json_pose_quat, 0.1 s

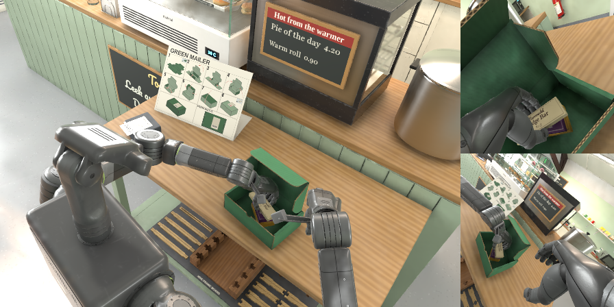R 450 -225 1133, 22 15 -97, 79 56 26, 62, tips 15 8 124, 21 85 125, 4 85 125, -13 85 122, -27 88 109. L 565 1 869, 0 0 -100, -96 26 0, 37, tips 15 -19 124, 21 -71 125, 4 -71 125, -12 -71 122, -27 -72 109. Base. Camera -113 -475 1896, 52 50 -70, 73 -69 5
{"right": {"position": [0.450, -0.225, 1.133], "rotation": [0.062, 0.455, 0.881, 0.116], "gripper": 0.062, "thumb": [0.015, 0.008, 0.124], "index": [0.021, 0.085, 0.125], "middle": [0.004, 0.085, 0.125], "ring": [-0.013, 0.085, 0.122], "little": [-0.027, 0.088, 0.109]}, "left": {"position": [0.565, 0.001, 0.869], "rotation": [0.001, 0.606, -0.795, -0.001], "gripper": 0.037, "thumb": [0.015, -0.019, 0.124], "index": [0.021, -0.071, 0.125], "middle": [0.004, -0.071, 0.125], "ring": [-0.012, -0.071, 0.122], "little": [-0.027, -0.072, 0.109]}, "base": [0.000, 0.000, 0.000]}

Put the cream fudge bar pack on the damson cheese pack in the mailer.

{"right": {"index": [0.021, 0.084, 0.125], "little": [-0.027, 0.087, 0.109]}, "left": {"position": [0.565, 0.001, 0.857], "rotation": [0.000, 0.606, -0.795, 0.001], "gripper": 0.022, "thumb": [0.016, -0.039, 0.120], "index": [0.021, -0.060, 0.123], "middle": [0.004, -0.065, 0.124], "ring": [-0.012, -0.069, 0.122]}}
